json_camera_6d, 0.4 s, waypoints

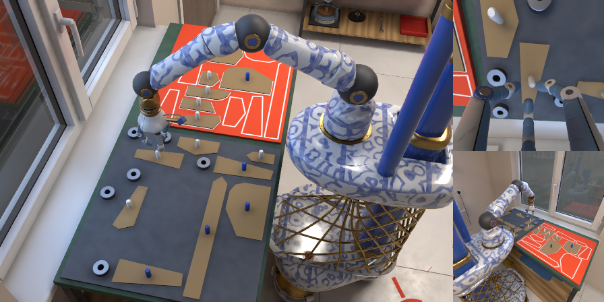R -220 -26 1497, 1 63 78, -60 62 -50, 30, tips 0 -23 146, 20 11 147, -20 12 147. Base. Camera 1233, 0 -62 -78
{"arm": {"position": [-0.220, -0.026, 1.497], "rotation": [0.797, 0.464, -0.386, -0.603, 0.624, -0.497], "gripper": 0.030, "thumb": [0.000, -0.023, 0.146], "index": [0.020, 0.011, 0.147], "middle": [-0.020, 0.012, 0.147]}, "base": [0.000, 0.000, 0.000]}

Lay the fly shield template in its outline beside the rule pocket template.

{"arm": {"position": [-0.224, -0.020, 1.492], "rotation": [0.795, 0.471, -0.382, -0.607, 0.620, -0.497], "gripper": 0.030, "thumb": [0.000, -0.023, 0.146], "index": [0.021, 0.011, 0.147], "middle": [-0.020, 0.012, 0.147]}, "base": [0.000, 0.000, 0.000]}
